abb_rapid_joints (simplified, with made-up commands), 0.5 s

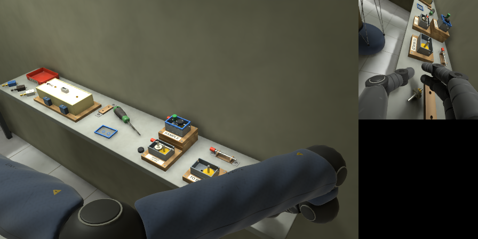R joints 0 99 -14 71 -80 66 60, 547 -805 71, 26 76 -60, 92 0 40, 13, tips 0 -19 176, 15 16 178, -15 16 178. Torso joints 614. Base. Camera 0 -1021 758, 63 49 -60, 59 -81 -4
MoveAbsJ [-0.4,99.0,-13.8,70.9,-79.5,65.9,59.9], v10, fine, tool0;
g_MoveTo 13.2;
Set_thumb [0.0,-19.4,176.2];
Set_index [15.2,16.3,177.6];
Set_middle [-15.2,16.2,177.9];
Set_torso [614.2];
Set_base [0.0,0.0,0.0];

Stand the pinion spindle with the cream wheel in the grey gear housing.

MoveAbsJ [16.1,96.1,-25.9,70.1,-81.5,63.7,62.4], v150, fine, tool0;
g_MoveTo 13.0;
Set_thumb [0.0,-19.2,176.2];
Set_index [15.2,17.5,177.6];
Set_middle [-15.2,16.4,177.8];
Set_base [0.1,0.0,0.0];
